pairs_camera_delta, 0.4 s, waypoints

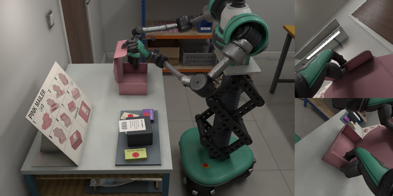R -71 -190 1731, -9 83 55, -7 55 -83, 3, tips 15 39 123, 22 57 124, 5 58 123, -11 44 56, -22 42 51. L -127 -275 1525, -99 12 10, 16 80 58, 0, tips 16 -39 123, 24 -53 125, 7 -53 125, -10 -43 56, -22 -42 51. Base. Camera 901, 0 -81 -58

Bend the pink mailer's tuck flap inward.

R: position x=+1 y=+13 z=+8 rotation rx=+0.3 ry=+0.6 rz=-0.9 grip=-3 thumb thumb_x=+5 thumb_y=+31 thumb_z=-16 index index_x=-2 index_y=-14 index_z=-6 middle middle_x=+0 middle_y=-14 middle_z=-6 ring ring_x=+0 ring_y=+0 ring_z=+0 little little_x=+0 little_y=+0 little_z=+0 | L: position x=-3 y=+14 z=+11 rotation rx=-0.1 ry=-3.0 rz=+4.1 thumb thumb_x=+1 thumb_y=-5 thumb_z=-2 index index_x=-2 index_y=+6 index_z=-3 middle middle_x=-1 middle_y=+9 middle_z=-4 ring ring_x=+0 ring_y=+0 ring_z=+0 little little_x=+1 little_y=+1 little_z=+1 | base forward=+0 left=+0 turn_left=+0.0
